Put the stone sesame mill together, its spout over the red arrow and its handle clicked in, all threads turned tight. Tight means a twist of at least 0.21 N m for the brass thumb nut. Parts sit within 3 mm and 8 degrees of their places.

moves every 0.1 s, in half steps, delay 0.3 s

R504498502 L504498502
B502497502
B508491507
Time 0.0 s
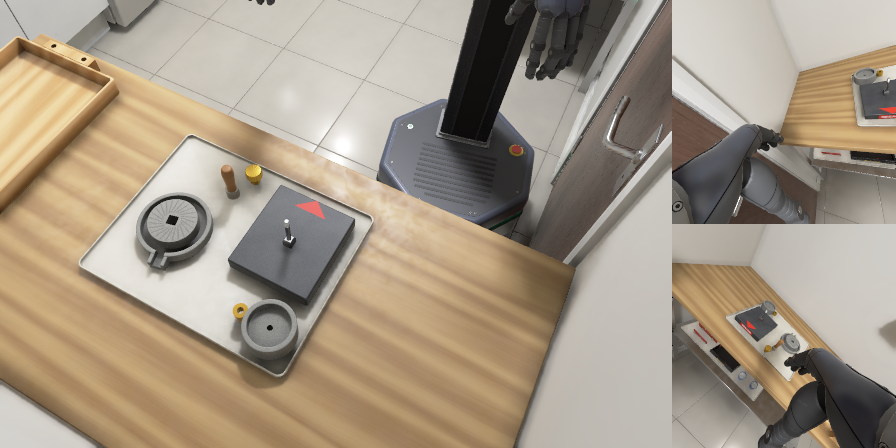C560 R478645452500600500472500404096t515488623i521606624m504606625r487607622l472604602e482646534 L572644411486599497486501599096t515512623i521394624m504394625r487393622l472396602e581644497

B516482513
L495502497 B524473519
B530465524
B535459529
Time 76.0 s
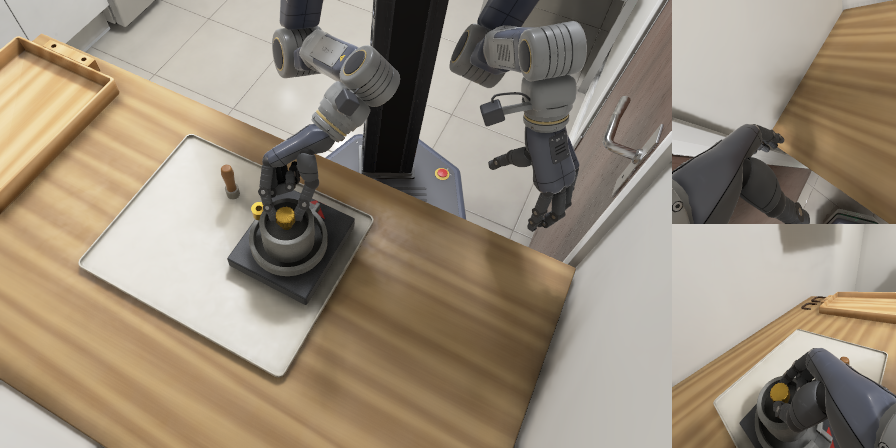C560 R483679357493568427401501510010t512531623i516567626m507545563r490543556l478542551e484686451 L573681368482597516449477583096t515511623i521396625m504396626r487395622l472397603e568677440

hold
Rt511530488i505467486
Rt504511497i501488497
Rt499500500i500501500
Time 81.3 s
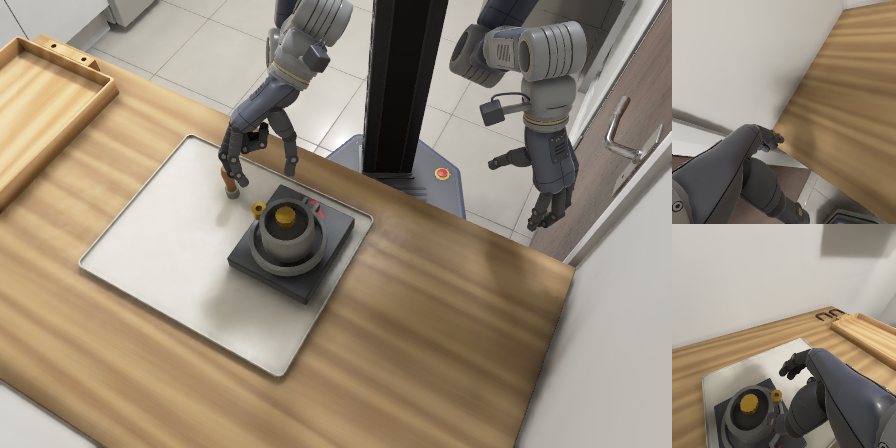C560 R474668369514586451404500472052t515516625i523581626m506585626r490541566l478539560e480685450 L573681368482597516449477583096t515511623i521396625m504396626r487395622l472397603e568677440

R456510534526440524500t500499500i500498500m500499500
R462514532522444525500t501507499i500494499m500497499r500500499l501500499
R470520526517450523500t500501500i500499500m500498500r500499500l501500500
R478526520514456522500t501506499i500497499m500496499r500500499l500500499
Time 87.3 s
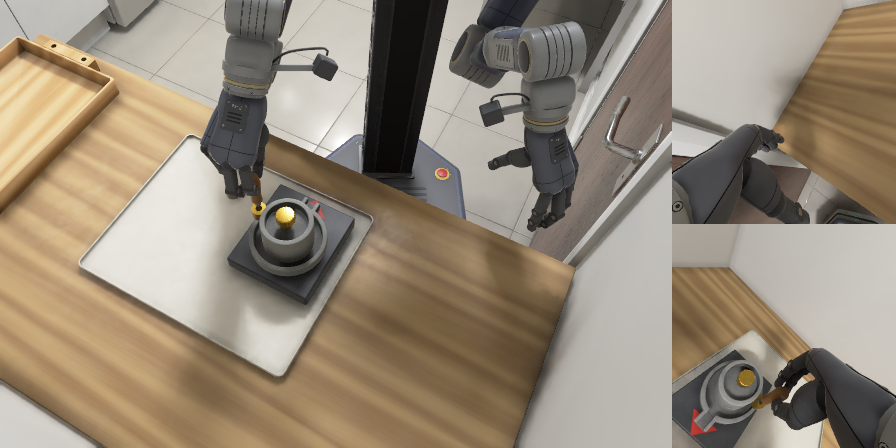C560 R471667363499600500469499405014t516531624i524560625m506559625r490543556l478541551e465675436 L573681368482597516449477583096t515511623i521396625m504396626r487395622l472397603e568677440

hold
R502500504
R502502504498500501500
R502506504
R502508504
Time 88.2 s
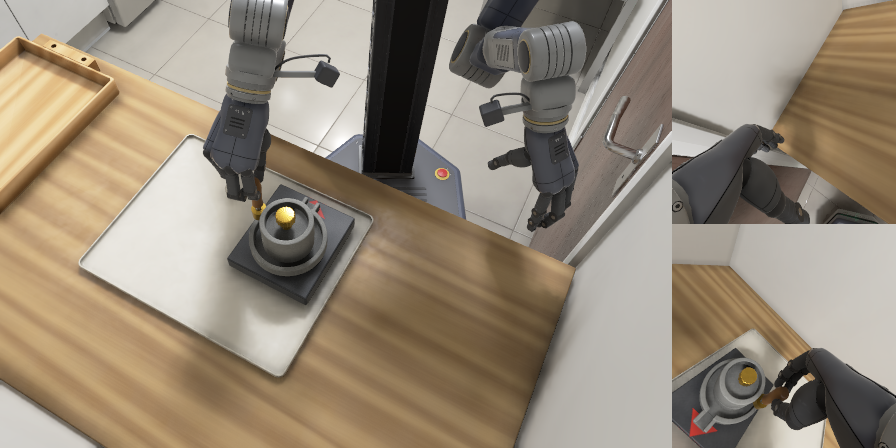C560 R471669363499600499469498405014t516531624i524560625m506559625r490543556l478541551e466677438 L573681368482597516449477583096t515511623i521396625m504396626r487395622l472397603e568677440

hold
hold
hold
hold
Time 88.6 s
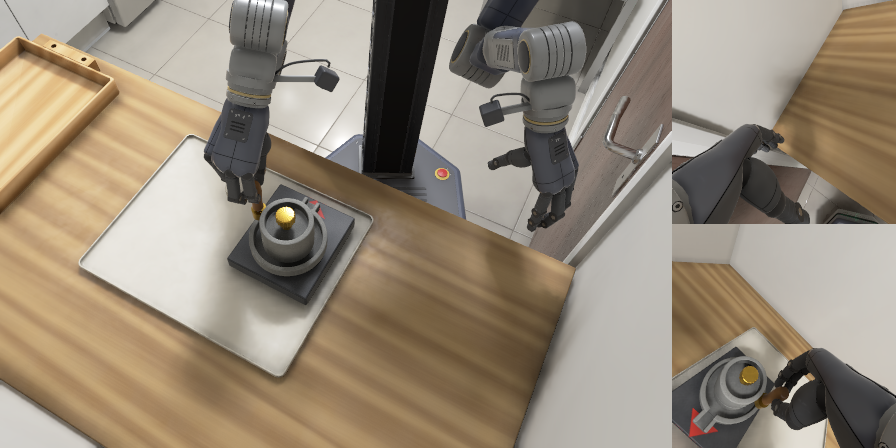C560 R471671363499600499469498405014t516531624i524560625m506559625r490543556l478541551e467678439 L573681368482597516449477583096t515511623i521396625m504396626r487395622l472397603e568677440

hold
hold
hold
Rt501521493i498490497m500488495
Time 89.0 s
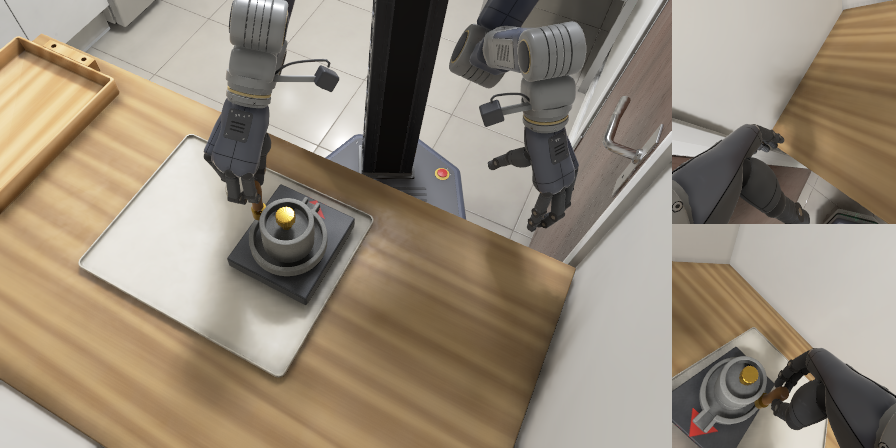C560 R471671363499600499469498405014t516531624i524560625m506559625r490543556l478541551e467678439 L573681368482597516449477583096t515511623i521396625m504396626r487395622l472397603e568677440

R503500503t501522492i498489496m500487494
R503504503
R501510502
R501512502
R502512504
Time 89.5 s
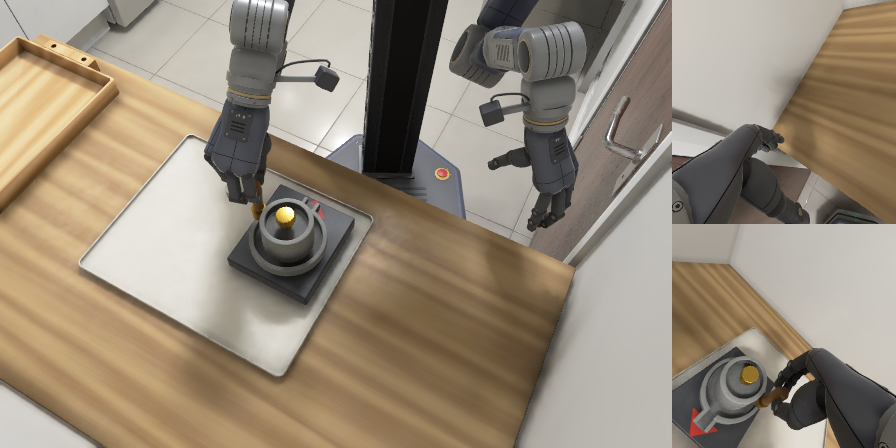C560 R471671363499600499469498405013t515531624i524559625m507559625r490543556l478541551e467678439 L573681368482597516449477583096t515511623i521396625m504396626r487395622l472397603e568677440

R502514504t502526490i497489495m498486493
R501516502t503529488i497487495m498485492
R501512502t504532486i497486494m498483491
R501506502
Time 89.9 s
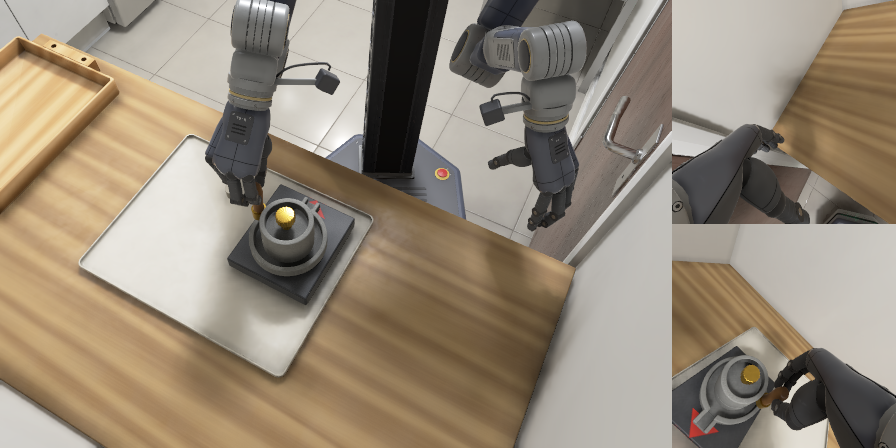C560 R471672363499600498469497405013t515531624i524559625m507559625r490543556l478541551e468679440 L573681368482597516449477583096t515511623i521396625m504396626r487395622l472397603e568677440

R501504502i498485494
R501502502
hold
R502502504
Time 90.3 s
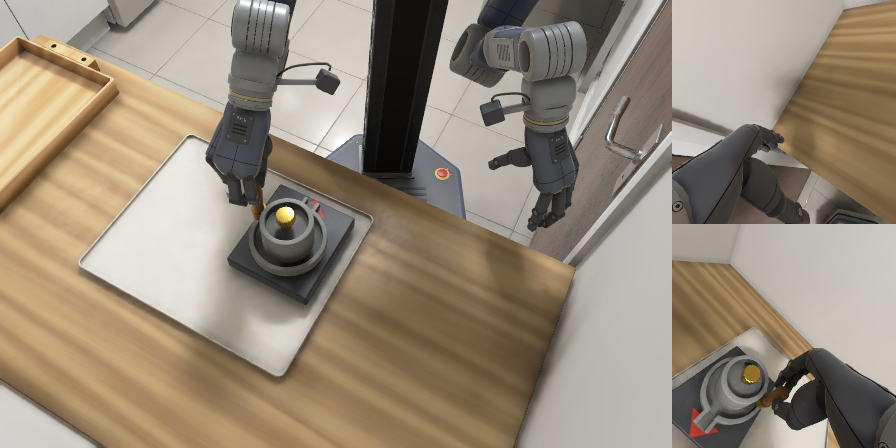C560 R471672363499600498469498405012t515532624i523559625m506559625r490543556l478541551e468679440 L573681368482597516449477583096t515511623i521396625m504396626r487395622l472397603e568677440

hold
hold
R501498502
R501494502
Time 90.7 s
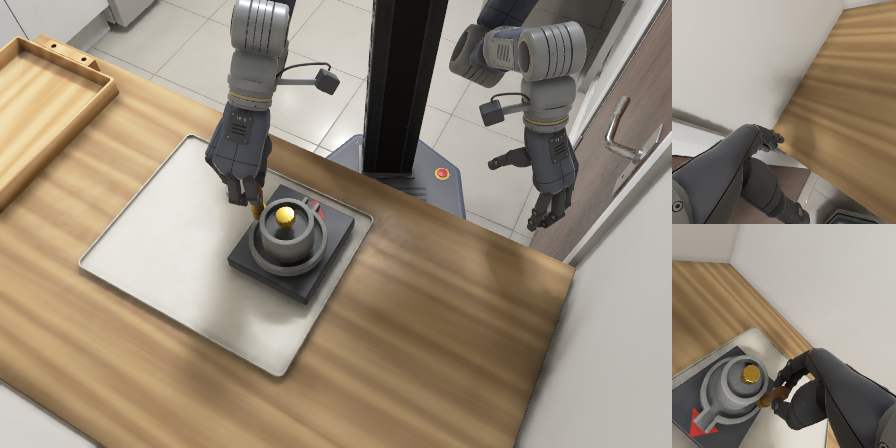C560 R471672363499600499469498405012t516532624i525559625m506559625r490543556l478541551e468678440 L573681368482597516449477583096t515511623i521396625m504396626r487395622l472397603e568677440

Rt502528489i496487495m499485493r500501500
Rt502521492i497490496m500488494
hold
hold
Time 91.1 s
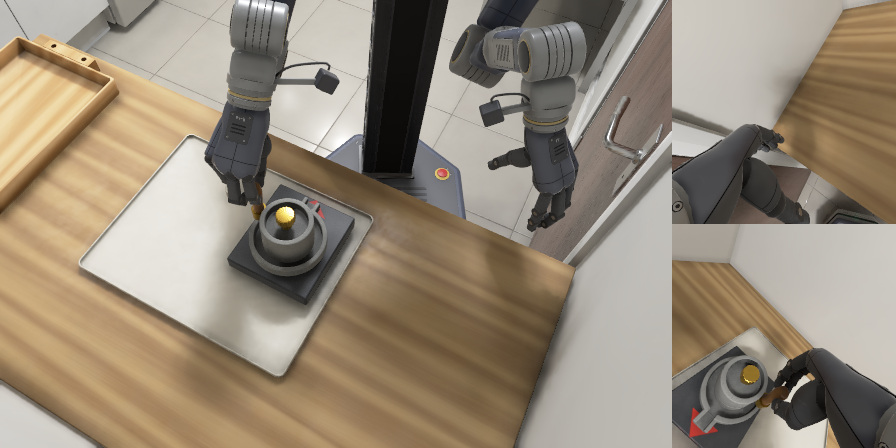C560 R471672363499600499469498405012t516532624i525559625m506559625r490543556l478541551e467678440 L573681368482597516449477583096t515511623i521396625m504396626r487395622l472397603e568677440

Rt500511497i499495499m499494498
Rt499500500i499500500m499500500
Rt500499500i499502500m499501500
Rt500498500i500503500m499503500
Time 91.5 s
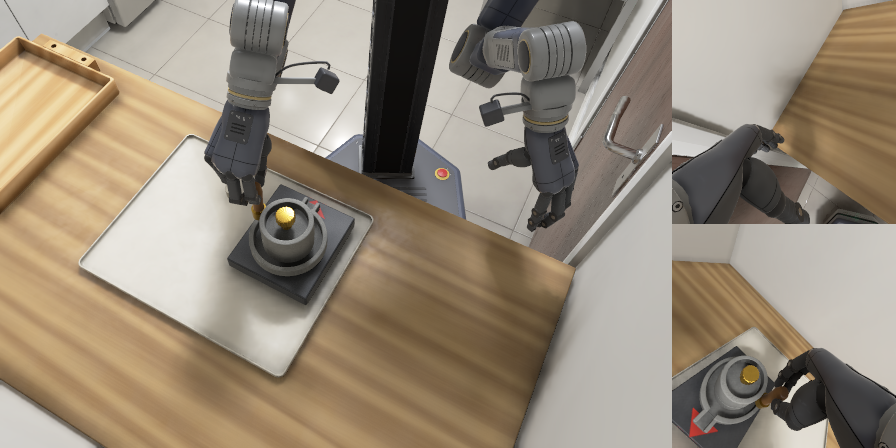C560 R471672363499600499469498405013t516531624i524559625m507559625r490543556l478541551e467678440 L573681368482597516449477583096t515511623i521396625m504396626r487395622l472397603e568677440

Rt500497500i500504500m499504500
Rt500493500i500508500m500509500r500499502l500499501
Rt499493500i500508500m501509500r500498505l501497503
Rr500499504l501498505
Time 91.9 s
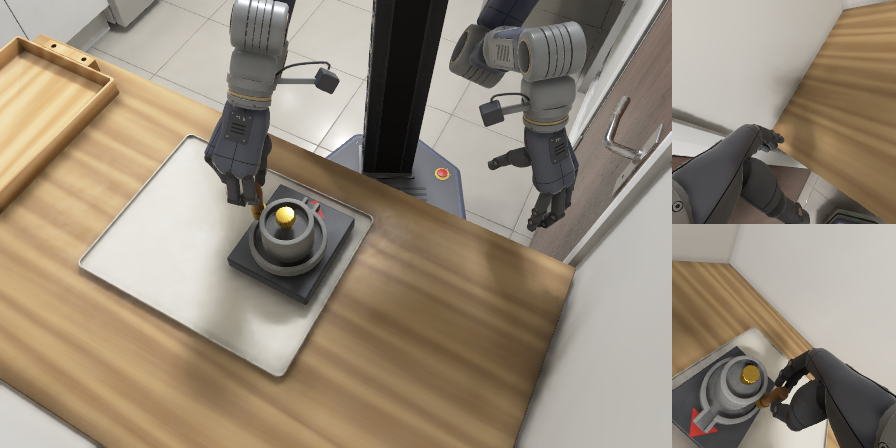C560 R471672363499600499469498405018t516529624i524562625m505561625r490543556l478541551e467678440 L573681368482597516449477583096t515511623i521396625m504396626r487395622l472397603e568677440

Rt499499500r500498506
Rr500499505
Rr500499505l500501503
Rr500500502
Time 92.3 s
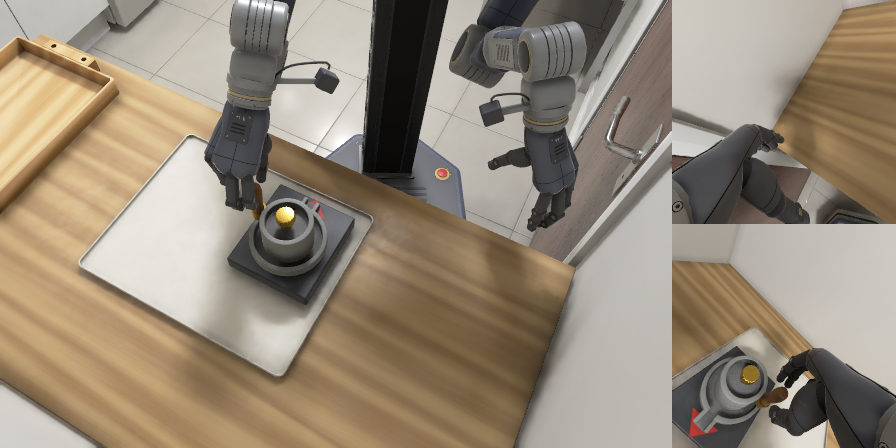C560 R471672363499600499469498405034t515522624i524571625m506571625r490541561l478539555e467678440 L573681368482597516449477583096t515511623i521396625m504396626r487395622l472397603e568677440

Rr500500502l500500502
hold
R502494504l501500501
R502484504l501500501
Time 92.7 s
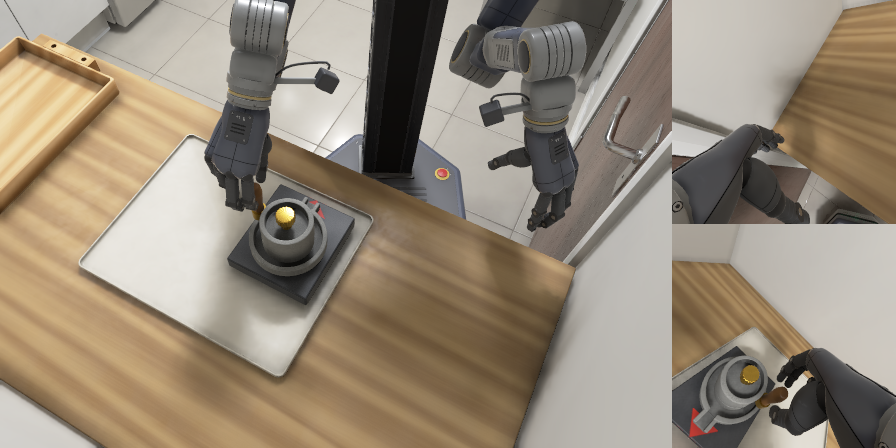C560 R471672363499600499469498405034t515522624i524571625m506571625r490540565l478540558e467678440 L573681368482597516449477583096t515511623i521396625m504396626r487395622l472397603e568677440

R499474503
R498470501502498499500
R499472503
R501478502
R501486502
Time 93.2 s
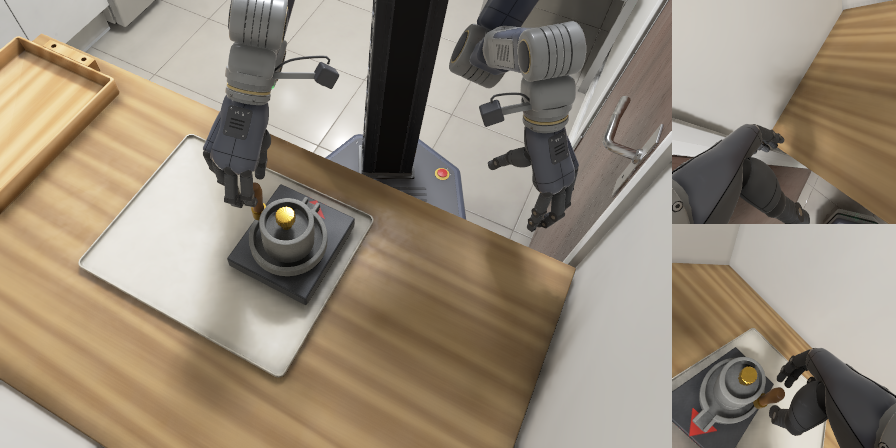C560 R471669363499600499469498405034t515522624i524571625m506571625r490540566l479539559e466677438 L573681368482597516449477583096t515511623i521396625m504396626r487395622l472397603e568677440

hold
R502498504
hold
hold
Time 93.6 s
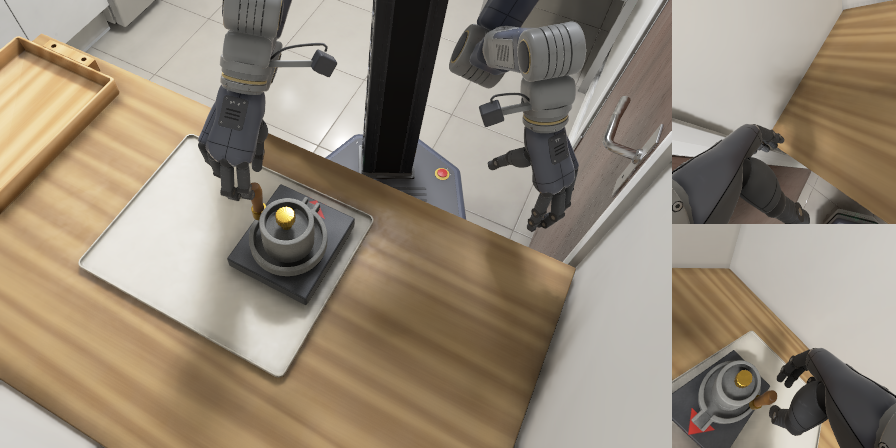C560 R471664363499600500470499405034t515522624i524571625m506571625r490540566l479539559e465674434 L573681368482597516449477583096t515511623i521396625m504396626r487395622l472397603e568677440

Rt505502500i500505501m500501500
Rt529516498i502524500m500513503r500499504l500500501
Rt548536485i502546492m500542502r498509534l500499514
Rt547554469i502555480m499560492r494551553l492520540
Rt520561457i501546474m498561478r493595532l483562538
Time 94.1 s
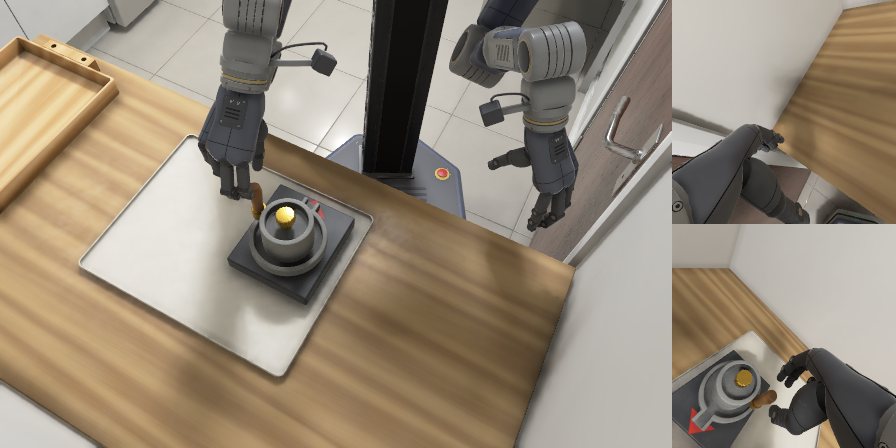C560 R471664363499600500470499405034t518523624i524574626m506572625r490540566l479539559e465674434 L573681368482597516449477583096t515511623i521396625m504396626r487395622l472397603e568677440

Rt493550462i500525481m498537480r493589502l478578513
Rt487527479i500511490r499552482l487559490
Rt491508496i499500501m500503498l496524487
Rt498492507i494477518m499477513r501494504l501504497
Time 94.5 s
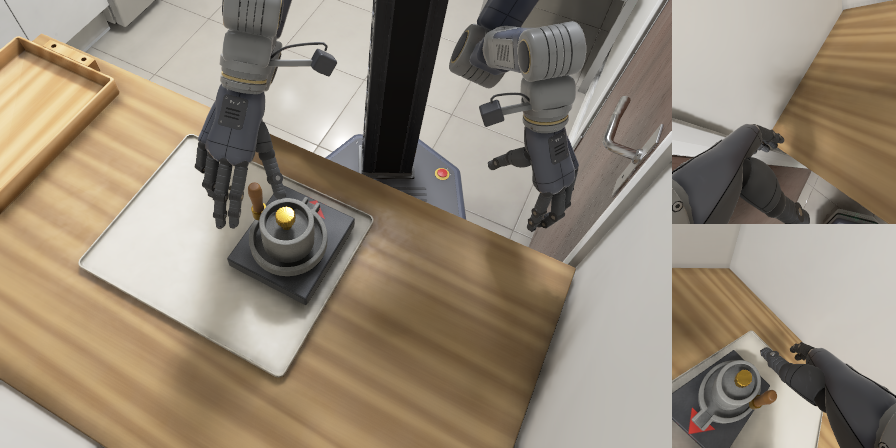C560 R471664363499600500470500405038t572585588i526635605m505639615r483609620l467577605e465674434 L573681368482597516449477583096t515511623i521396625m504396626r487395622l472397603e568677440

Rt493478513i491445529m499431514r502455516l503479511
Rt483465511i492420521m501404481r505413496l511442508
Rt470457500i497432507m503425454r507415459l517426479
Rt472465493i500460497m502466455r506450451l514446461
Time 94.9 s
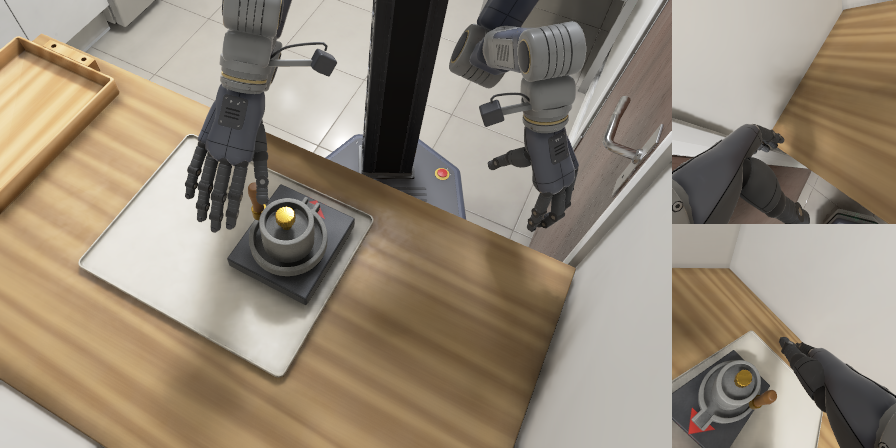C560 R471664363499600500470499405010t557593584i520618618m503619623r483624614l460612595e465674434 L573681368482597516449477583096t515511623i521396625m504396626r487395622l472397603e568677440

Rt480477492m501493478l509480465
Rt492490496i500495499m500499493l503498485
Ri501494498r500500494l501500494
R501500502t498498499i500498499l500500496
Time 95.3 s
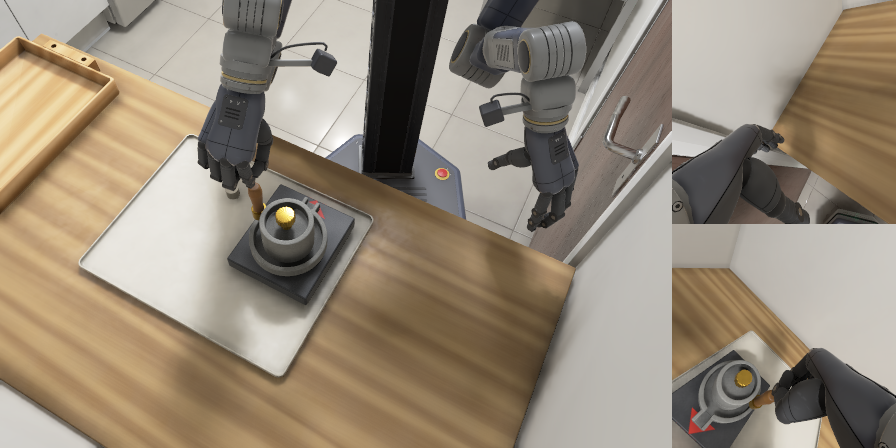C560 R471664363499600500470499405000t529552585i517552626m506544579r490540575l476539571e465674434 L573681368482597516449477583096t515511623i521396625m504396626r487395622l472397603e568677440

R501504502501500497500t498498499
R501508502
R501508502t499500500
R503508501i500502501
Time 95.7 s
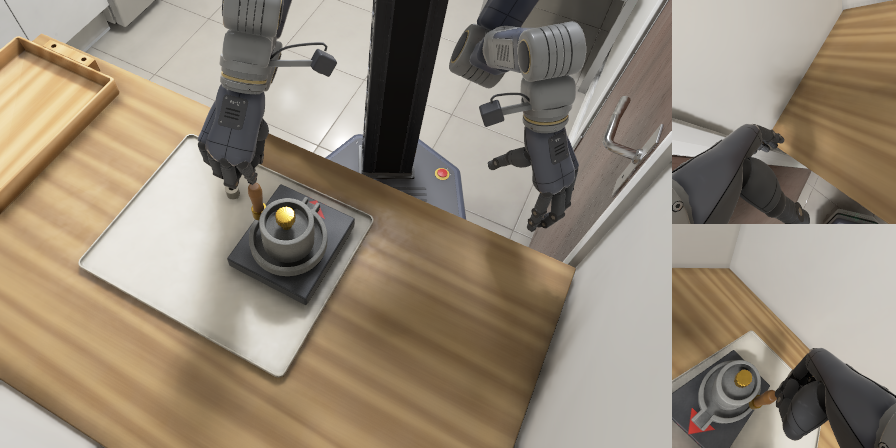C560 R471665363499600500470500405000t523544581i517547624m506544575r490540567l477539561e465674434 L573681368482597516449477583096t515511623i521396625m504396626r487395622l472397603e568677440

R503512501i500502501
R503514503
R502518504e499508513
R502524504i499503501e500508515
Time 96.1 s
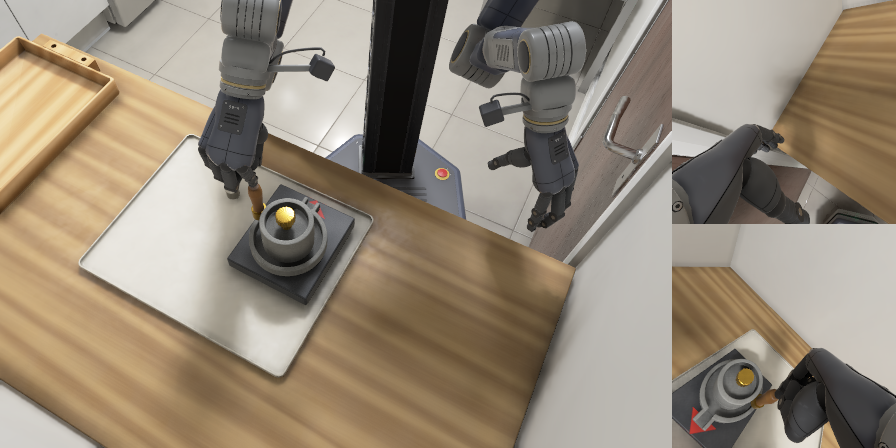C560 R471667363501600500470500405000t521544580i518546624m506544575r490540567l477539560e465675435 L573681368482597516449477583096t515511623i521396625m504396626r487395622l472397603e568677440

R499526503
R502524504i499505502
R502514505
R502502505i499506502
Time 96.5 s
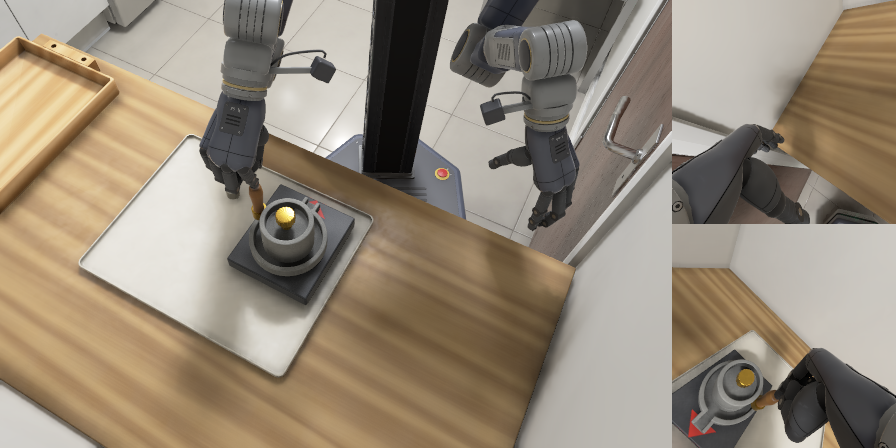C560 R471668363500600498470498405000t521544580i518544623m506544575r490540567l477539560e465676437 L573681368482597516449477583096t515511623i521396625m504396626r487395622l472397603e568677440

R502492504i499506502
R502484504i499506502
R502480504i499503501
R502484504i500498500
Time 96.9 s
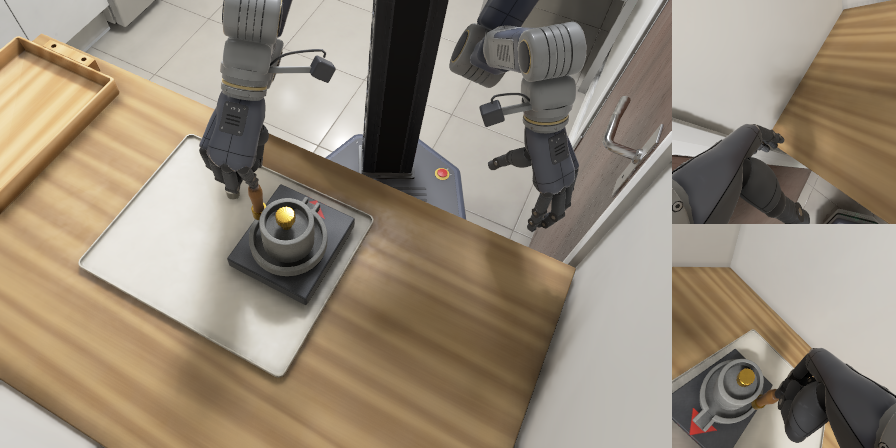C560 R471667363501600500470500405000t521544580i517547624m506544575r490540567l477539560e465676436 L573681368482597516449477583096t515511623i521396625m504396626r487395622l472397603e568677440

hold
hold
Ri500499500
Ri500498500
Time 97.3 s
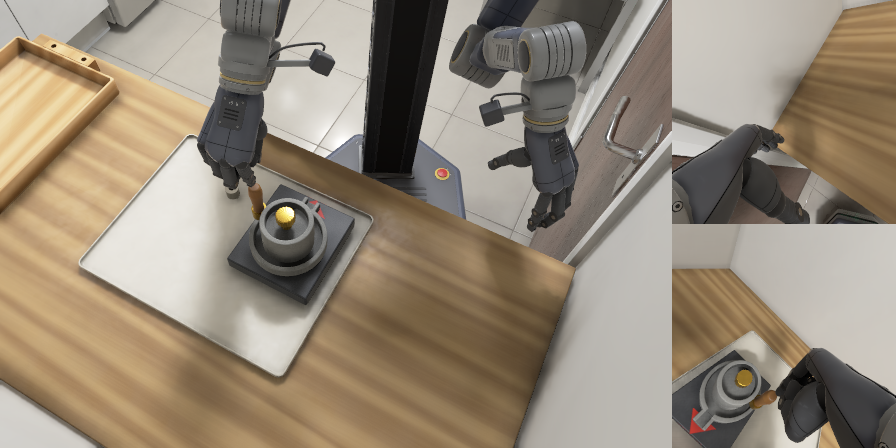C560 R471664363500600500470500405000t521544580i517549625m506544575r490540567l477539560e464674434 L573681368482597516449477583096t515511623i521396625m504396626r487395622l472397603e568677440

Rt500500502i500501500
Rt499498518i499516504m500501511
Rt497481538i501537505m499513533l501500500
Rt495458540i505550500m499543547
Rt495448524i505540496m501557537
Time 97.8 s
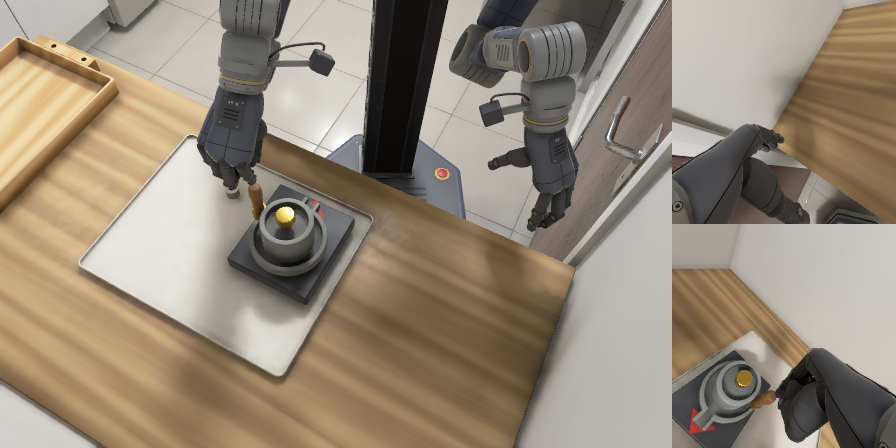C560 R471664363500600500470500405000t521544581i517547624m506544575r490540567l477539560e464674434 L573681368482597516449477583096t515511623i521396625m504396626r487395622l472397603e568677440

Rt497463507i506524495m502547517l501500500
Rt499482499m501526502
Rt500493498
hold
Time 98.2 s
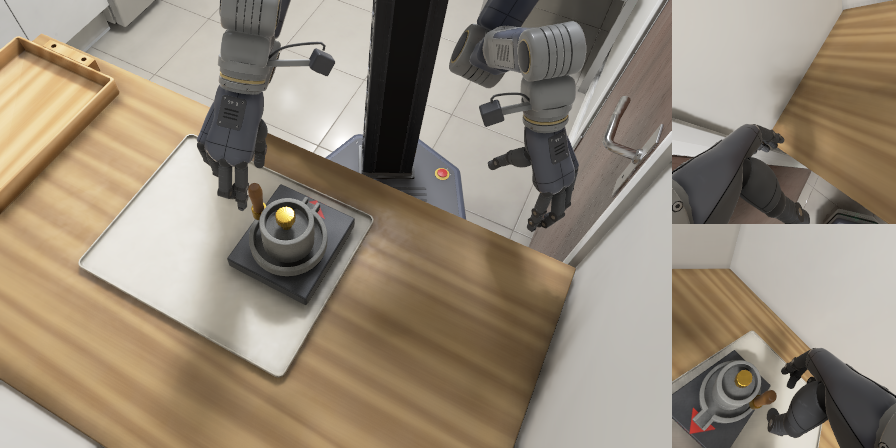C560 R471664363500600500470500405080t516500625i521600626m505590625r490540567l478539560e464674434 L573681368482597516449477583096t515511623i521396625m504396626r487395622l472397603e568677440

hold
hold
hold
hold
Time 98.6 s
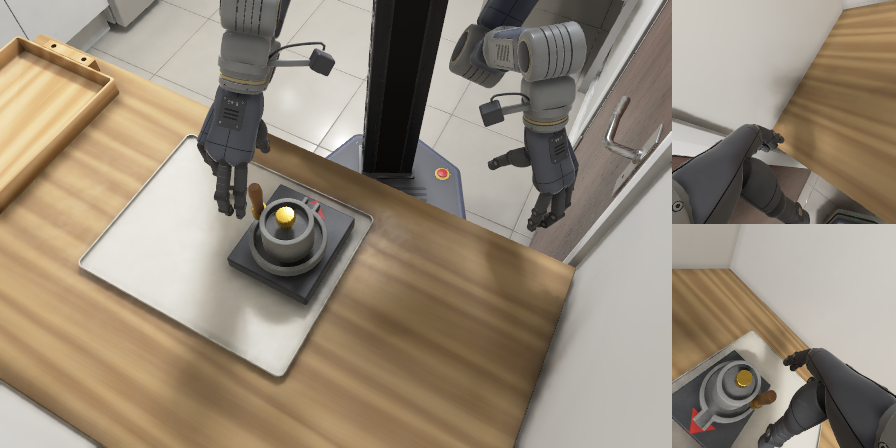C560 R471664363500600500470500405096t515488623i524606624m506606625r490540567l479539560e464674434 L573681368482597516449477583096t515511623i521396625m504396626r487395622l472397603e568677440

hold
Rt500510502i500490501m500494500
Rt500516502i500484501m500488500
Ri500485501m500488500
Ri500488500m500488500
Ri500488500m500488500
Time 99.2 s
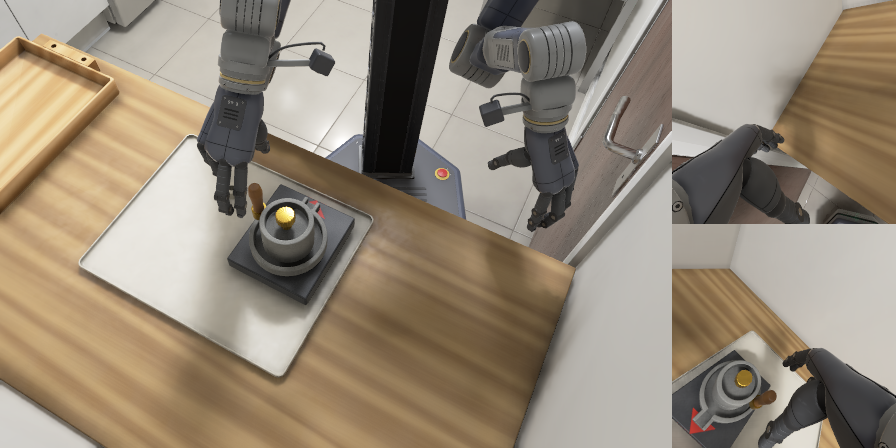C560 R471664363500600500470500405094t515492624i524599625m506603625r490540567l479539560e464674434 L573681368482597516449477583096t515511623i521396625m504396626r487395622l472397603e568677440

Rt500502498i500488500m500488500
Rt500508499i500488500m500488500
Rt500510500i500495500m500488500
Rt500511500i500495500m501495500
